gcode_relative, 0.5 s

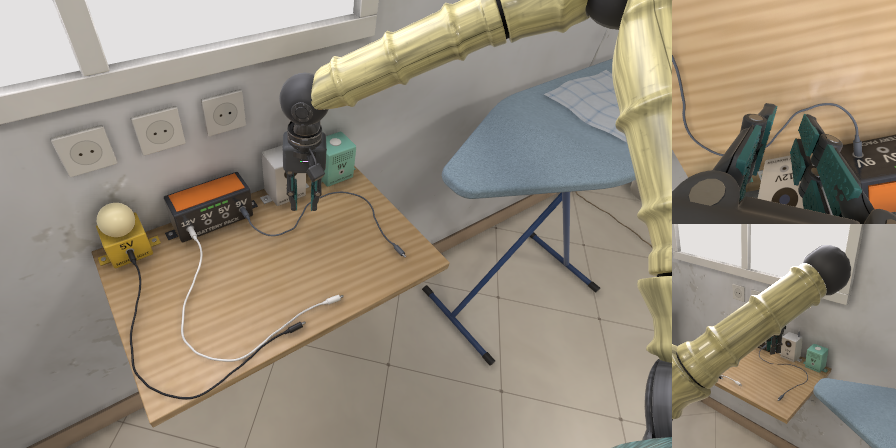R 746 -360 107, 1 0 -100, 77 64 0, 28. Camera 314 156 752, 38 -56 -73, -79 -61 6

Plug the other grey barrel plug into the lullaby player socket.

G91 G1 X-79.6 Y-78.9 Z2.7 A0.1 B-0.3 C-27.1 S28.5
